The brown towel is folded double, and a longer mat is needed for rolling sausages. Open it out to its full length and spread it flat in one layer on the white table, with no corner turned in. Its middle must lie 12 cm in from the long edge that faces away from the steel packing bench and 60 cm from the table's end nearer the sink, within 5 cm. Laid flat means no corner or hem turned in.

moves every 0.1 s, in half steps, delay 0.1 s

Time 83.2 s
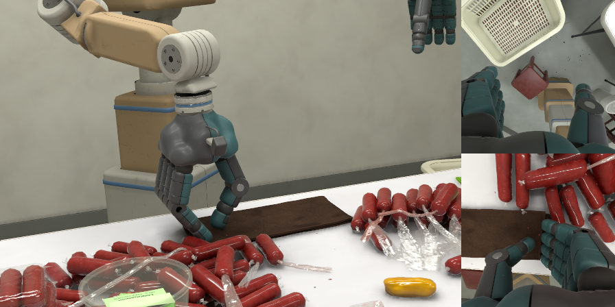C515 R487590487504600501407504464012t500479680i543518683m514518683r486518683l457518683e424507543 L617540643501600501455501411156t500597680i543407683m514407683r486407683l457407683e548492688

Rm500501500r500501500
Rt500502500i500499500m500499500r500499500l500499500
Rt500505498i500498499m500498499r500498499l500498499
Rt500506498i500497499m500497499r500497499l500497499
hold
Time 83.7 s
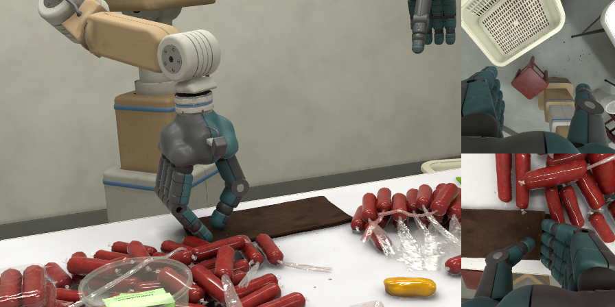C515 R487590487504600501407504464011t500481680i543517683m514517683r486517683l457517683e424507543 L617540643501600501455501411156t500597680i543407683m514407683r486407683l457407683e548492687

R497504505t500503499i500499500m500499500r500499500l500499500
hold
Rt500500501
Rt500499501
Rt500485502i500501501m500501501r500501501l500501501
Rt500482503
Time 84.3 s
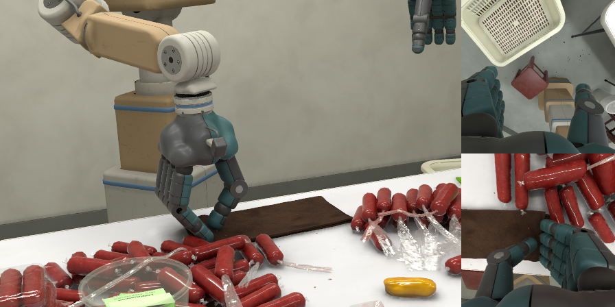C515 R487590487504600501407504464005t500484679i543515682m514515682r486515682l457515682e424507543 L617540643501600501455501411156t500597680i543407683m514407683r486407683l457407683e548492688

Rt500482503
Rt500481502
Rt500481501
Rt500481501
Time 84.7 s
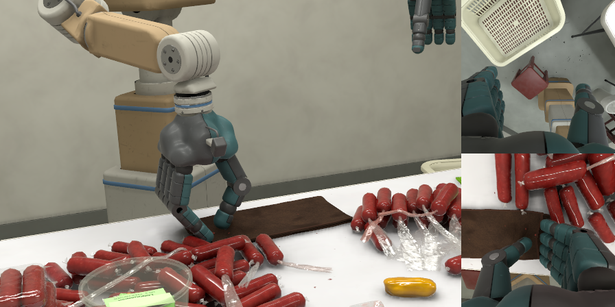C515 R487590487504600501407504464018t500471680i543515683m514515683r486515683l457515683e424507543 L617540643501600501455501411156t500597680i543407683m514407683r486407683l457407683e548492688

Rt500481500
Rt500481500
hold
hold
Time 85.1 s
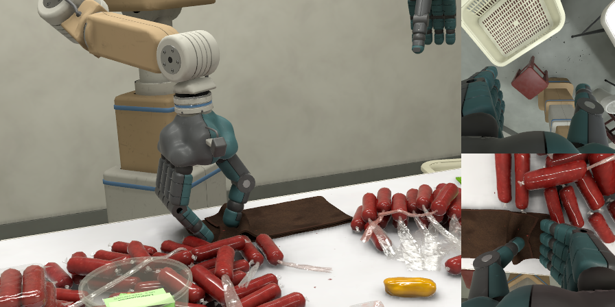C515 R487590487504600501407505464035t500454681i543515683m514515683r486515683l457515683e424507543 L617540643501600501455501411156t500597680i543407683m514407683r486407683l457407683e548492688

hold
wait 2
Rt500499500
hold
R496502512
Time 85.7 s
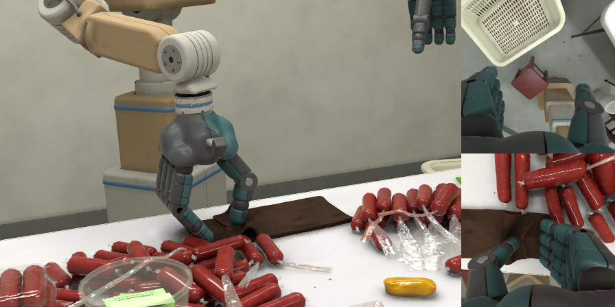C515 R487590487504600501407504464044t500445681i543515683m514515683r486515683l457515683e424507543 L617540643501600501455501411156t500597680i543407683m514407683r486407683l457407683e548492688

R496502518
R494500526
R489500535
R478500538
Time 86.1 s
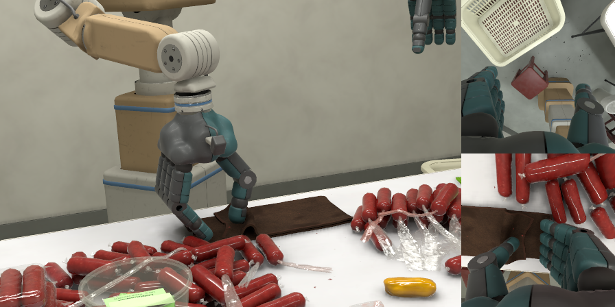C515 R487590490504600501407504464044t500445681i543515683m514515683r486515683l457515683e422508544 L617540643501600501455501411156t500597680i543407683m514407683r486407683l457407683e548492688

R466500541500502500500
R451502536500504500500
R438502529500506500500
R428502511503506499500
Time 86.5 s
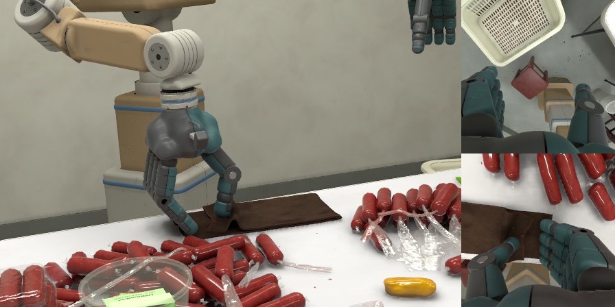C515 R479590497504600500406504466044t500445680i543515683m514515683r486515683l457515683e411510547 L617540643500600501455501411156t500597680i543407683m514407683r486407683l457407683e548492688

R424502491503506499500
R424502478500506500500
R423502475
R423502475500504500500
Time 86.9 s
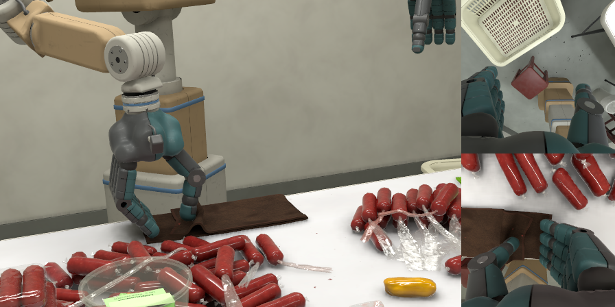C515 R463590495504600501405504470043t500445680i543514683m514514683r486514683l457514683e398506547 L617540643501600501455501411156t500597680i543407683m514407683r486407683l457407683e548492688

R422502477
R427502477
R435502478
R446502482
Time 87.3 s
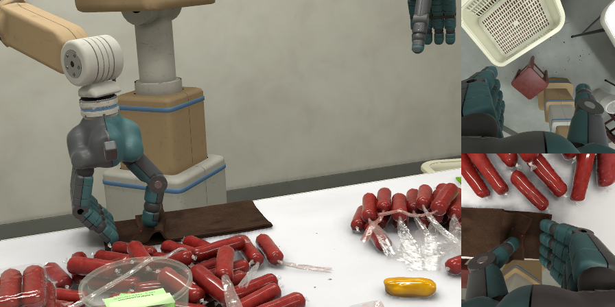C515 R448591489504600501404505471043t500445681i543514682m514514683r486514682l457514682e388499545 L617540643501600500455501411156t500597680i543407683m514407683r486407683l457407683e548491687

R456502485
R465502489
R472502493
R480502495
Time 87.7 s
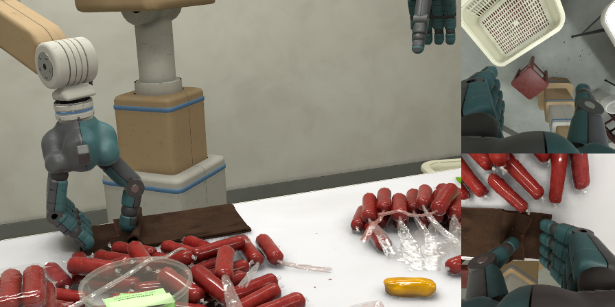C515 R440591486505600502404505471043t500445681i543514682m514514682r486514682l457514682e385495543 L617540643501600501455501411156t500597680i543407683m514407683r486407683l457407683e548491687

hold
hold
R498488504t500510500i500511501m500511501r500511501l500511501
R498480504t500520500i500526501m500526501r500526501l500526501
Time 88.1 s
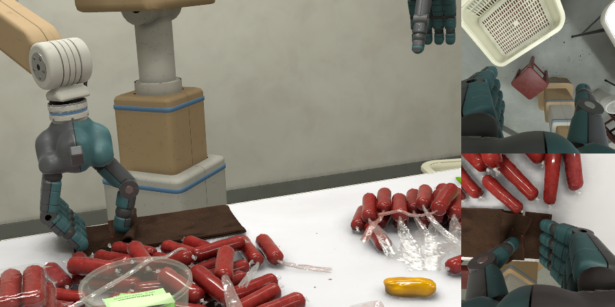C515 R439591485504600501404505471044t500445681i543514683m514514683r486514683l457514683e384495543 L617540643501600501455501411156t500597680i543407683m514407683r486407683l457407683e548491687

R502468505t500518499i500520500m500519500r500520500l500520500
R508458506499500502500t500511500i500513500m500513500r500513500l500513500
R525458508498500504500i500503500m500503500r500503500l500503500
R542468514497500505500
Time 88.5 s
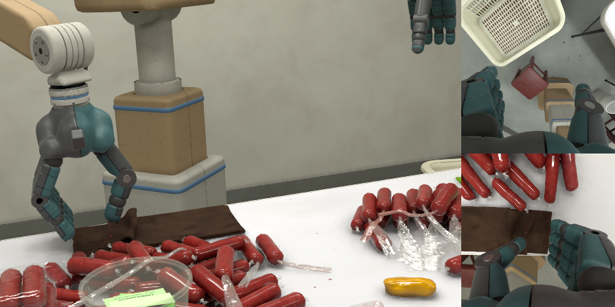C515 R440584485503600501404503471049t500461680i543536683m514536683r486536683l457536683e381491542 L617540643501600501455501411156t500597680i543407683m514407683r486407683l457407683e548491688

R553482515
R555494514499500502500i500499500m500499500r500499500l500499500
R551506514
R544516515
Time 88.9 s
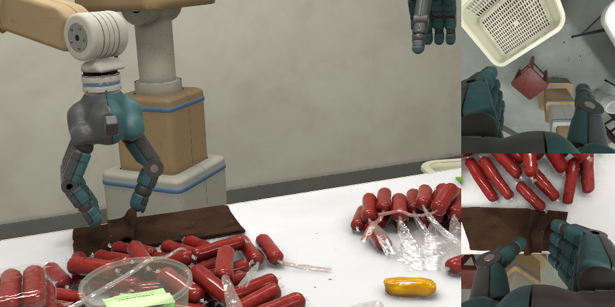C515 R451582488501600499404500471049t500461681i543536684m514536684r486536684l457536684e387494541 L617540643501600501455501411156t500597680i543407683m514407683r486407683l457407683e549491688

R526524511
R509526504
R498522504
R498512504
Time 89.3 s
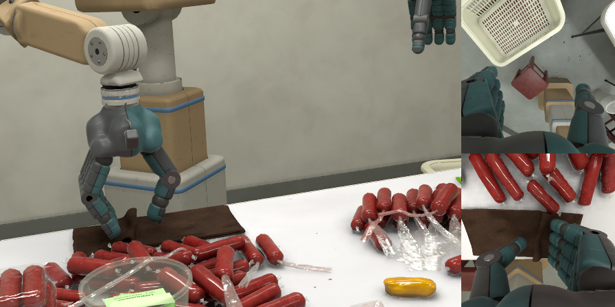C515 R456588489501600500404500471048t500462681i543535684m514535684r486535684l457535684e394501543 L617540643501600501455501411156t500597680i543407683m514407683r486407683l457407683e548492688

R498504504
hold
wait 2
R501496503t500506500i500495500m500495500r500495500l500495500
R504498502
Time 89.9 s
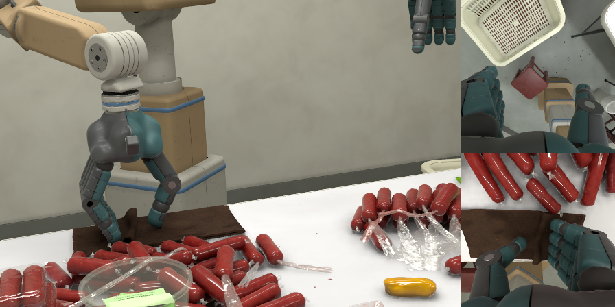C515 R457589490501600500404501471048t500462681i543535684m514535684r486535684l457535684e395502544 L617540643501600501455501411156t500597680i543407683m514407683r486407683l457407683e548492688

R503498504i500495500m500495500r500495500l500495500
Rt500506500i500495500m500495500r500495500l500495500
Rt500505500i500495500m500495500r500495500l500495500
Rt500505500i500495500m500495500r500495500l500495500
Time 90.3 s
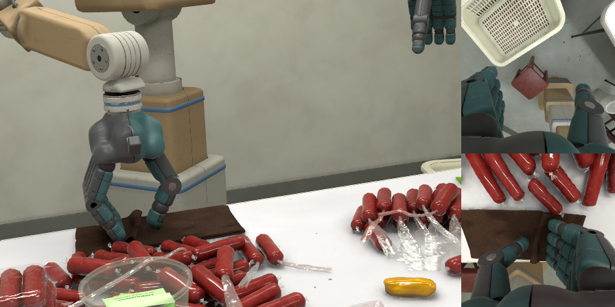C515 R457589490501600500404501471037t500467681i543530684m514530684r486530684l457530684e395502544 L617540643501600501455501411156t500597680i543407683m514407683r486407683l457407683e548492688

Rt500505500i500495500m500495500r500495500l500495500
Rt500505500i500495500m500495500r500495500l500495500
Rt500505500i500495500m500495500r500495500l500495500
Rt500505500i500495500m500495500r500495500l500495500
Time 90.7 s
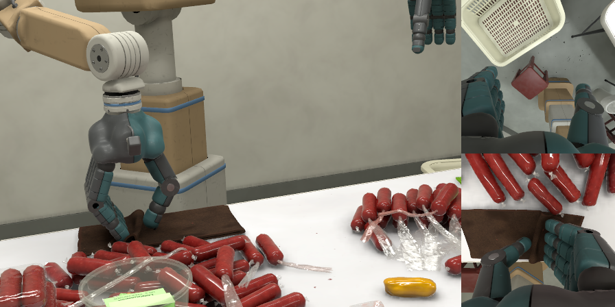C515 R457589490501600500404501471026t500472680i543524684m514524684r486524684l457524684e395502544 L617540643501600501455501411156t500597680i543407683m514407683r486407683l457407683e548492688

Rt500505500i500495500m500495500r500495500l500495500
Rt500505500i500495500m500495500r500495500l500495500
Rt500505500i500495500m500495500r500495500l500495500
Rt500505500i500495500m500495500r500495500l500495500
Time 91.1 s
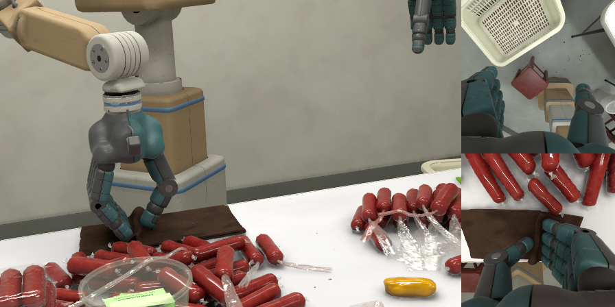C515 R457589490501600500404501471016t500477680i543518684m514518684r486518684l457518684e395502544 L617540643501600501455501411156t500597680i543407683m514407683r486407683l457407683e548492688

Rt500505500i500495500m500495500r500495500l500495500
Rt500505500i500495500m500495500r500495500l500495500
Rt500505500i500495500m500495500r500495500l500495500
Rt500503500i500494500m500494500r500494500l500494500
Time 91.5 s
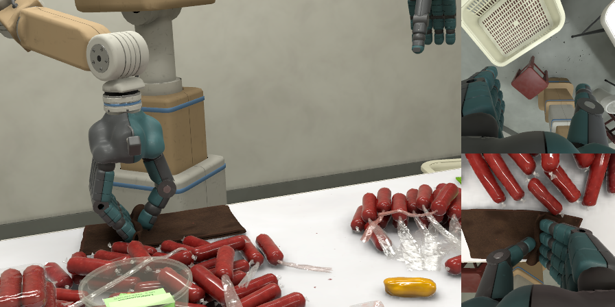C515 R457589490501600500404501471007t500481681i543513684m514513684r486513684l457513684e395502544 L617540643501600501455501411156t500597680i543407683m514407683r486407683l457407683e548492688

Rt500501499i500494499m500494499r500500499l500494499
Ri500493499m500493499l500493499
Ri500493499m500493499l500493499
hold
Ri500499499m500499499r500499499l500499499
